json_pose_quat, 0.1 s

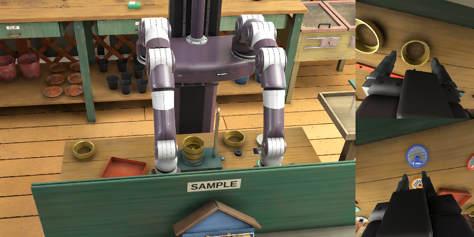R 558 -185 80, -1 0 -100, 1 -100 0, 36. L 559 159 63, 1 0 -100, 0 -100 0, 94. Base. Camera 1502 -272 1168, -78 10 -62, 11 99 2
{"right": {"position": [0.558, -0.185, 0.080], "rotation": [0.002, -1.000, -0.003, 0.002], "gripper": 0.036}, "left": {"position": [0.559, 0.159, 0.063], "rotation": [0.000, -1.000, -0.002, -0.003], "gripper": 0.094}, "base": [0.000, 0.000, 0.000]}

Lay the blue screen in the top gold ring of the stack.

{"right": {"position": [0.584, -0.202, 0.064], "rotation": [0.000, -1.000, -0.003, -0.001]}}
